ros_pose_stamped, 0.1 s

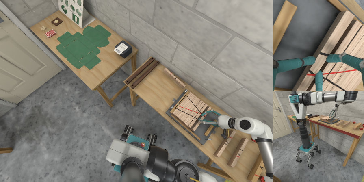R 399 -372 882, 16 38 -91, 35 84 41, 25, tips 0 -13 199, 18 12 200, -18 12 200. Base. Head 20 69. Camera 106 8 1784, 34 13 -93, 34 -94 -1
pose: {position: {x: 0.3986, y: -0.3720, z: 0.8819}, orientation: {x: 0.194, y: 0.958, z: 0.207, w: 0.041}}
gripper: {position: 0.0247}
thumb: {thumb_x: 0.0000, thumb_y: -0.0129, thumb_z: 0.1988}
index: {index_x: 0.0179, index_y: 0.0121, index_z: 0.2001}
middle: {middle_x: -0.0183, middle_y: 0.0117, middle_z: 0.1998}
base: {forward: 0.0000, left: 0.0000, turn_left: 0.000}
head: {pan: 0.342, tilt: 1.196}

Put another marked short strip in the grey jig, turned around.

pose: {position: {x: 0.3998, y: -0.3677, z: 0.8814}, orientation: {x: 0.194, y: 0.958, z: 0.208, w: 0.041}}
gripper: {position: 0.0097}
thumb: {thumb_x: 0.0000, thumb_y: 0.0165, thumb_z: 0.1866}
index: {index_x: 0.0075, index_y: -0.0117, index_z: 0.1930}
middle: {middle_x: -0.0086, middle_y: -0.0116, middle_z: 0.1928}
base: {forward: -0.0001, left: -0.0001, turn_left: 0.000}
